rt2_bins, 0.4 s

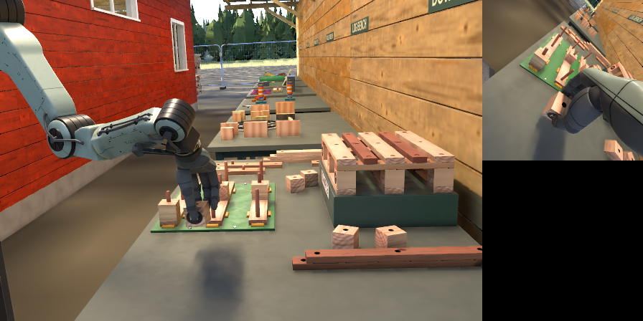R 573 -251 110, 7 -4 -100, 26 96 -2, 44, tips 20 25 148, 27 88 150, 5 88 150, -16 81 146. Base. Camera 595 -1287 459, 8 97 -22, 99 -10 -5

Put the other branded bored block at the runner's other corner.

0 126 174 164 132 124 92 191 128 128 128 128 128 128 128 128 128 128 128 128 128 128 128
